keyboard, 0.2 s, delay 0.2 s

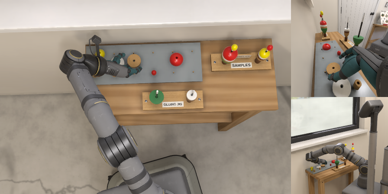R -55 1277 363, 44 73 53, 77 0 -64, 40, tips 13 3 105, 12 75 105, 5 37 62. Camera 1318, -1 98 19, 100 1 0

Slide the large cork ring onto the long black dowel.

> d2 f9 w3
